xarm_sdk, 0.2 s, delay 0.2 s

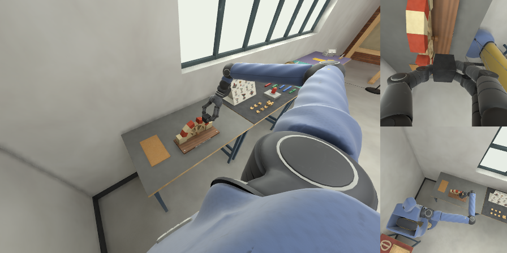R 591 -626 234, 4 53 -85, -100 6 -1, 41, tips 0 -32 176, 15 31 178, -15 31 178. Base. Head -40 45. Camera 116 -64 875, 54 -45 -72, -64 -76 0
arm.set_servo_cartesian([591.1, -626.4, 234.4, -179.4, 32.0, -92.9])
arm.set_gripper_position(227)
arm.move_thumb(0.0, -31.9, 176.5)
arm.move_index(15.2, 31.2, 178.1)
arm.move_middle(-15.2, 31.3, 177.9)
base.move(0.0, 0.0, 0.0)
head.move(-40.1, 45.3)

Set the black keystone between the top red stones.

arm.set_servo_cartesian([665.3, -598.9, 226.0, -179.8, 32.1, -94.5])
arm.set_gripper_position(146)
arm.move_thumb(0.0, -18.4, 172.8)
arm.move_index(15.2, 20.5, 175.6)
arm.move_middle(-15.2, 20.5, 175.0)
